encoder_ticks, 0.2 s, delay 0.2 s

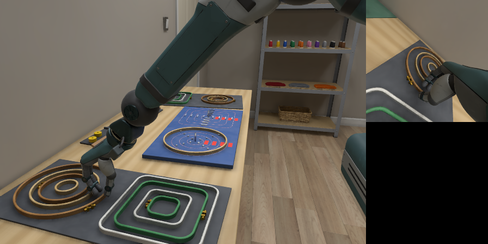R joints -83 59 78 8 0, 124 687 30, 0 -3 -100, 12 99 -3, 14, tips 15 32 124, 21 61 125, 4 61 125. Torso joints 649. Base. Camera -365 361 400, 91 24 -34, 25 -97 0
1099,2721,2930,2136,2050,14,15,32,124,21,61,125,4,61,125,649,0,0,2048

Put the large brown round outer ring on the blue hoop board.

1099,2738,2926,2122,2050,13,15,32,124,21,61,125,4,61,125,649,0,0,2048
